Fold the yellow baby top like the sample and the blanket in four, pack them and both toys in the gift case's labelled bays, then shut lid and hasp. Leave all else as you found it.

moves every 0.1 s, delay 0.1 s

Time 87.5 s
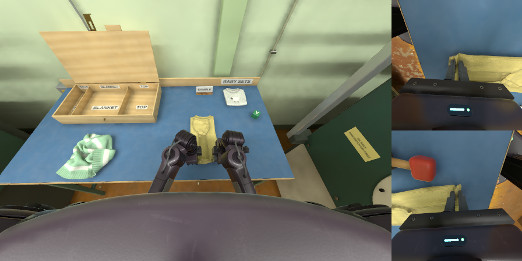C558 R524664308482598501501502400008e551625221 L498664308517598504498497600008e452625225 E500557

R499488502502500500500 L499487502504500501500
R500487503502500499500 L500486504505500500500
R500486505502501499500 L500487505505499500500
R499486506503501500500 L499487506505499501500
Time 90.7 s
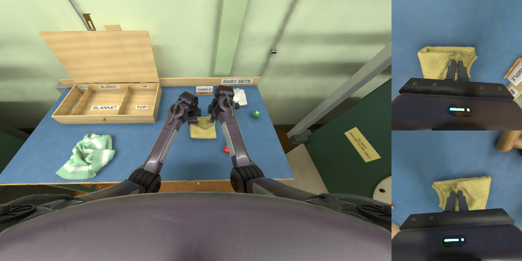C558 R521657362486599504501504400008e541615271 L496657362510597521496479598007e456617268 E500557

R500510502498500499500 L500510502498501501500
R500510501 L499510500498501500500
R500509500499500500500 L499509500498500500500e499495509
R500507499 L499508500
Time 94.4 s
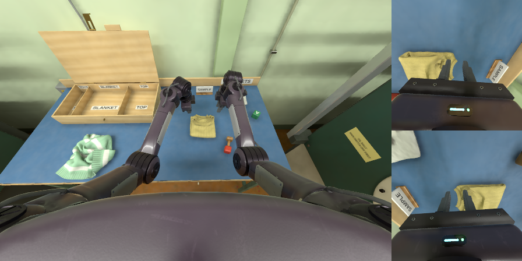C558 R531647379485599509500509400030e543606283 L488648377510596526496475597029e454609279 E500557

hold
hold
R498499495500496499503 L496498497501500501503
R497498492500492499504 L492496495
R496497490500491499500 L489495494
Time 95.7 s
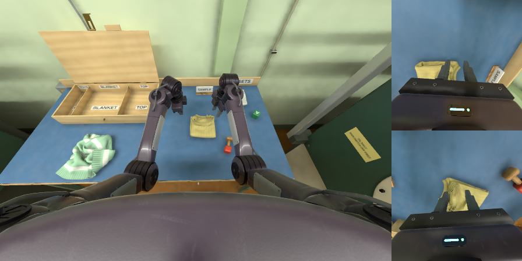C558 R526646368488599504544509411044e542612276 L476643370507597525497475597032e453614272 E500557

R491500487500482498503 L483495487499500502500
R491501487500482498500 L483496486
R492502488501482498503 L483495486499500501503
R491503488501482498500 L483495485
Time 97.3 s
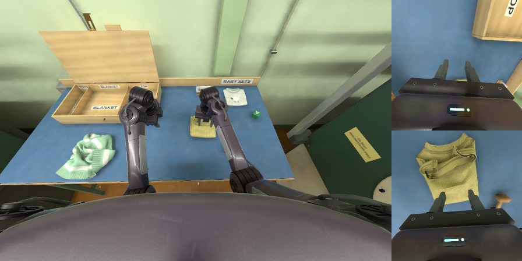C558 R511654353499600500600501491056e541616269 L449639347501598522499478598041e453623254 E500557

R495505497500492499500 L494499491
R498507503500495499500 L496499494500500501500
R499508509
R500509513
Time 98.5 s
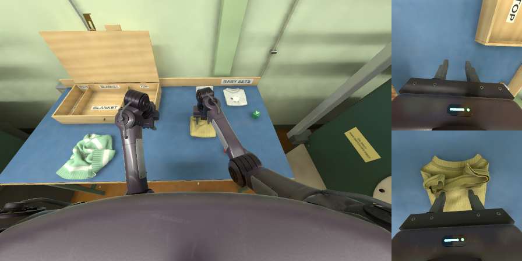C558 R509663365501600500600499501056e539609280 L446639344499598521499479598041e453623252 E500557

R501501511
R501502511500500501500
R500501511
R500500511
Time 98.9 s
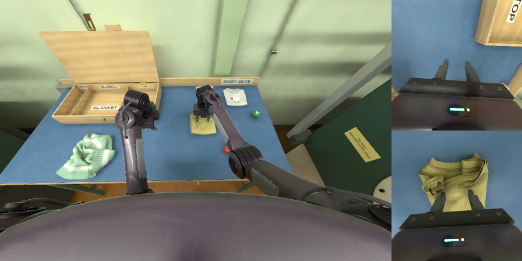C558 R509664370500600500600500501055e539604285 L446639344499598521499479598041e453623252 E500557

R500500511
R501500510
R501499510
R501499510
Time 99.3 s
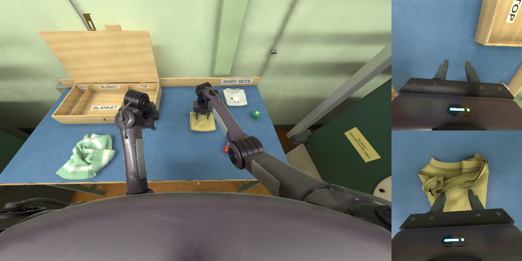C558 R509665375500600500600500501055e538597291 L446639344499598521499479598041e453623252 E500557

R502498509501501500500e501479516
R507489506503505501500
R513478503505509501500
R516475500506511501500
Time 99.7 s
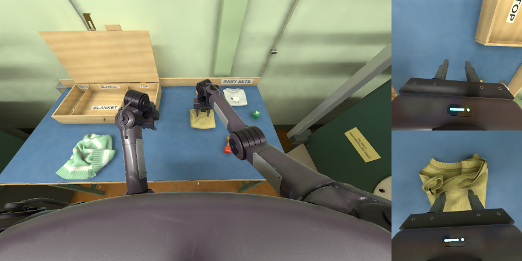C558 R511662379500600503600500496055e541597291 L446639344500598521499479598041e454623252 E500557

R516474500506512501500
R516475501506512501500
R514476502506510501500
R509485500503506500500
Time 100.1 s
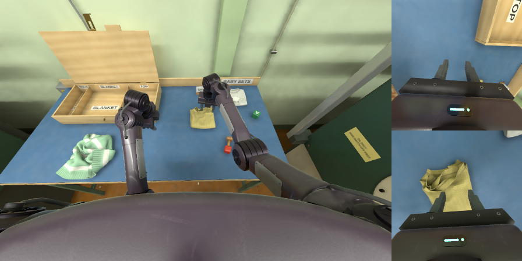C558 R517650381499599513598503479055e544604287 L446639344500598521499479598041e453623252 E500557

R504495499
hold
R500499499
hold
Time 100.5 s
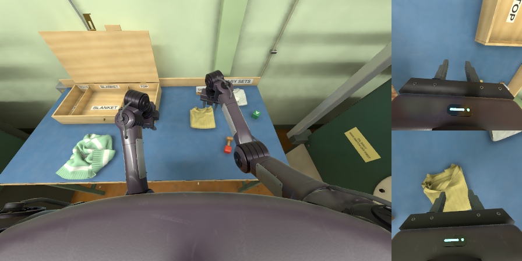C558 R519648381500599514597503476055e544604287 L446639344499598521499479598041e453623252 E500557

hold
hold
R500499498
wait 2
R501498499
R501495499e500495502 L501495499e499496503
R501488499e500488502 L501489499e499489503
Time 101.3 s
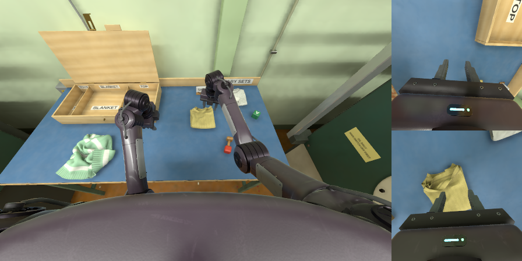C558 R519648381500599514597503476055e544604286 L446639344499598521499479598041e453623252 E500557

R500482498e500481502 L500482499e499482503
R500476498e500477502 L500476499e500479504
R500473498e499477503 L500473499e501478505
R501476499e500477503 L500476499e500479504
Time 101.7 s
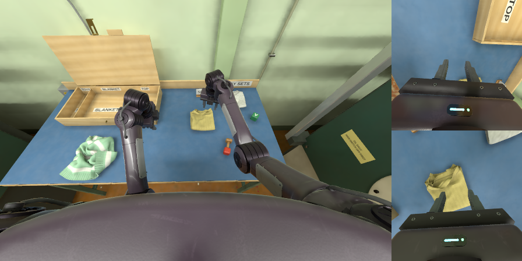C558 R519647380500599514597503476055e544603286 L446638344500598522499478598041e454622253 E500557

R501479499e500477503 L500480499e498480502
R501481499e500478502 L501481498e498480502
R500480499e500478502 L501481498e499480502
R500480499e500478503 L500479499e499480503
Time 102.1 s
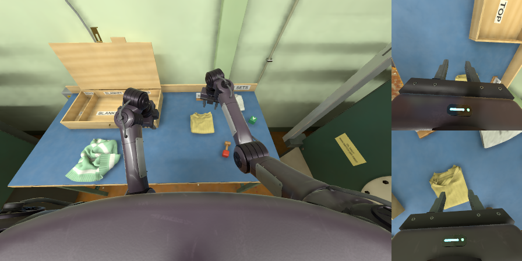C558 R519646380500599514597503476055e544603286 L446637344499598521499479598041e454622252 E500557

R500479499e500478503 L500479499e499480503
R500481498e500478502 L500481499e498480502
R500481498e501478502 L500482499e498479502
R501484499e501478502 L500484499e497480501
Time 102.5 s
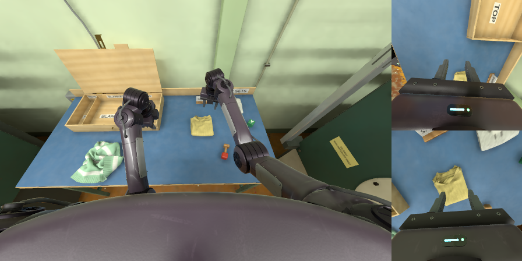C558 R519646380500599514597503476055e544603286 L446637344499598521499479598041e454622252 E500557

R501490499e501483502 L501490498e497485500
hold
L500499499
hold
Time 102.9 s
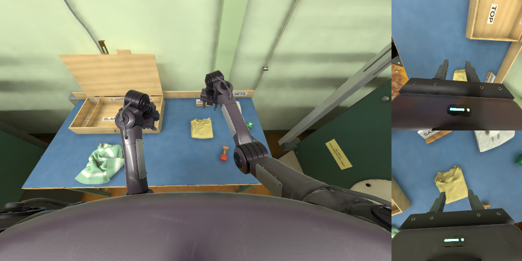C558 R519648380500599514597503476055e544604286 L446639344499598521499479598041e453623252 E500557

hold
hold
hold
Le493501501
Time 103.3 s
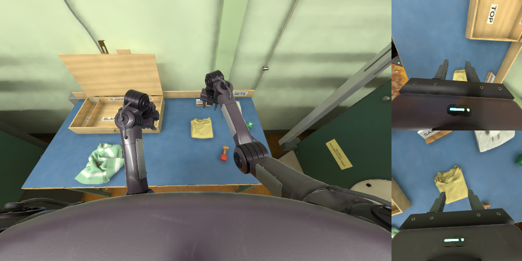C558 R519648380500599514597503476055e544604286 L446639344499598521499479598041e453623252 E500557

Le488501500
hold
hold
hold
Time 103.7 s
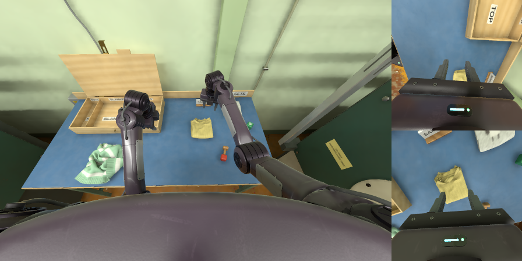C558 R519648380500599514597503476055e544604286 L446639344499598521499479598041e451624251 E500557

hold
B500502500
B500506500
B499512500
B499519500
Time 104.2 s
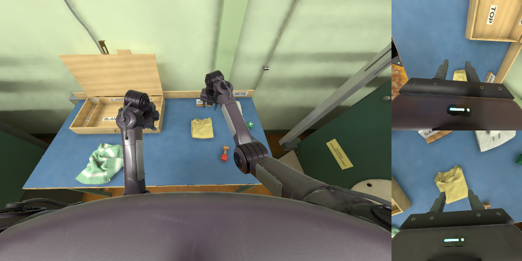C558 R518648380500599514597504476055e543604286 L446639344499598521499479598041e449624251 E500557

B499525500
B498531500
B498536500
B498541500
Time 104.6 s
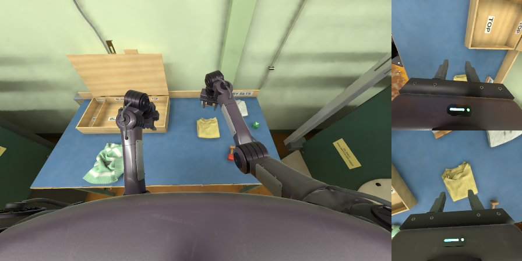C558 R518648380500599514597503476055e543604286 L446639344499598521499479598041e450624251 E500557

B497545500
B497549500
B497553501
B497557501
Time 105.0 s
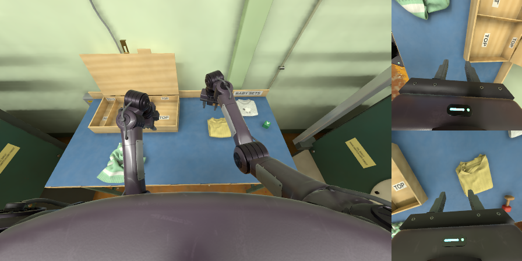C558 R518648380500599514597503476055e543604286 L446639344499598521499479598041e450624251 E500557

B497559500
B497561500
B497563500
B497565500
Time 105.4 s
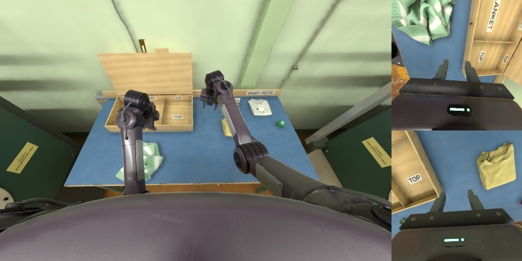C558 R519648380500599514597503476055e544604286 L446639344499598521499479598041e451624251 E500557

B496565500
B496564500
B496563500
B497562500
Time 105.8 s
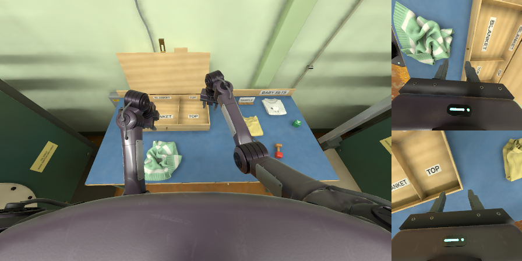C558 R519648380500599514597503476055e544604286 L446639344500598521499479598041e451624251 E500557

B497560501
B497558501
B497554500
B497550500
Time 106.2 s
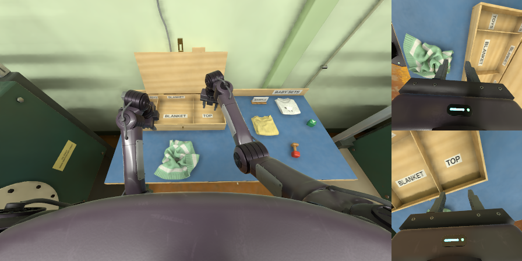C558 R519648380500599514597503476055e545604286 L446639344500598521499479598041e451624251 E500557

B497546500
B498542500
L502499499 B498537500
B498532500
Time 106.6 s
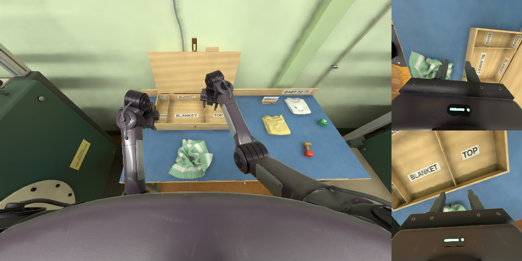C558 R519648380500599514597503476055e544604286 L446639344500598521499479598041e451624251 E500557

B499526500
B499520500
B499514500
B500508500
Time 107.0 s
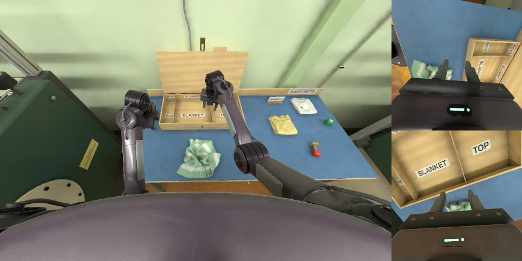C558 R519648380500599514597503476055e545604286 L447639344500598521499479598041e452624251 E500557

hold
hold
R502500492 L504503494500501500500
R501501484500499500500 L506506488499502500500
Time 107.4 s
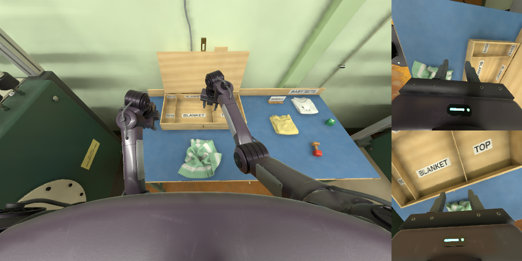C558 R519648379500599514597503476055e544605285 L447640343500598521500479598041e451624250 E500557

R501503478499498500500 L507508483499503500500
R501503477499498500500 L508509482499503500500
R502504476499498500500 L510511482498504501500
R503505475498498500497 L511513482498504501500
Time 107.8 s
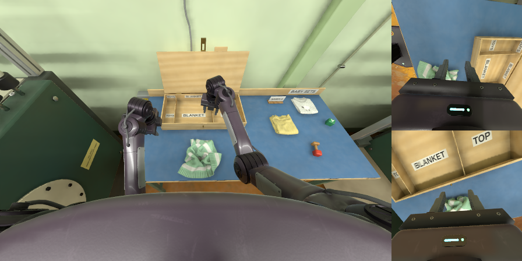C558 R519650370500599513598503479055e545612278 L450644336500598519505481598041e452625243 E500557

R503505474498498500500 L511514481498504500500
R502505473499497500500 L512515480498504500497
R502506472498497499500 L513516479498505501500
R503507471498498499500 L512517478498505501500
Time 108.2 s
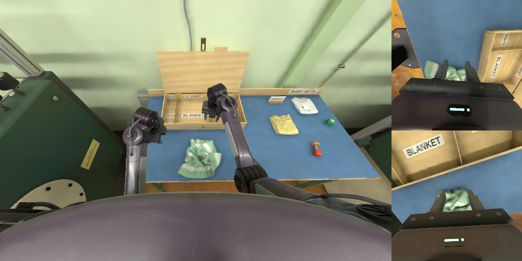C558 R520652359500599510598502482052e545617268 L455651328500599516512484598041e451626235 E500557

R502507471498497500500 L512517479498505500500
R502508472498497500497 L513518479497505500500
R502508472498497500500 L514520480497506500500
R502509472498497500500 L513521480497506500500
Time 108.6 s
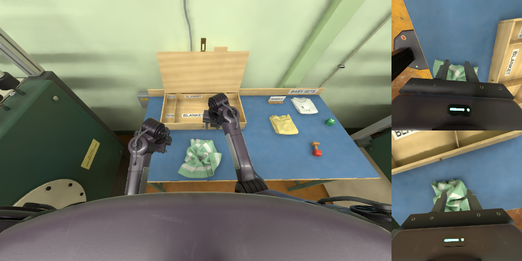C558 R521656347500600508599501487049e545622258 L461660319501599512520488597038e449626227 E500557

R502509474498497500500 L513520481498505501500
R502509475498497500500 L513520481498505501500
R501509476498497500500 L512521482497506500500
R501509477498497499497 L512521484497506500500
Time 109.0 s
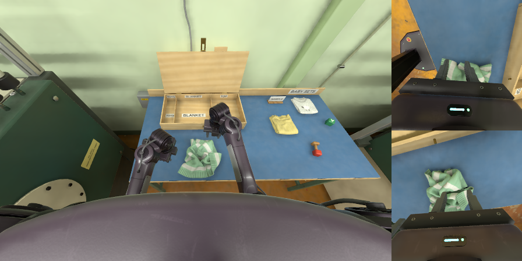C558 R522660336499600505600501491049e545624249 L467669311501600508528492596038e444625222 E500557

R502509479499497499500 L512520485498505500500
R502510481499497500500 L512520486498505500500
R500509482498498500500 L511520487498505501500
R500508484498498500500 L510519488498504500500
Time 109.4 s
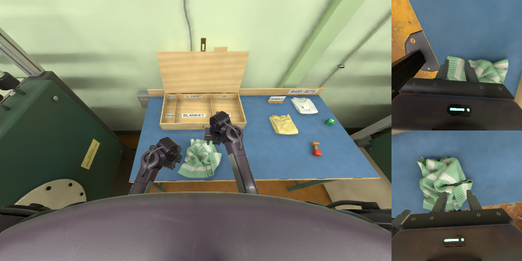C558 R522665328500600503600500495046e546625242 L472678306500600505536496593038e439625221 E500557

R500508486499497500500e505501489 L509517490498504500500
R501508487499498500500e506501490 L509516491498504500500
R501508488499498500500 L508515492499504500500
R500507489499498500500 L507514493499503500500
